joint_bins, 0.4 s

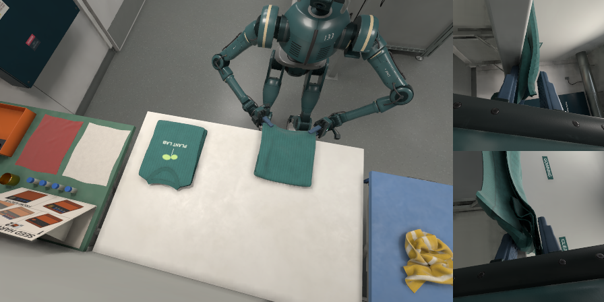R joints 13 49 -60 103 -135 -35 -110, 429 -103 805, 68 70 22, -30 -1 96, 30. L joints 61 49 -123 103 -97 -63 52, 431 106 810, 68 -70 22, -30 0 95, 30. Torso joints 322. Base. Camera 995 -148 1886, -33 -14 -93, -23 97 -6

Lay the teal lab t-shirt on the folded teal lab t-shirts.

128 128 128 129 130 130 129 56 129 129 128 128 129 129 129 57 128 128 128 128
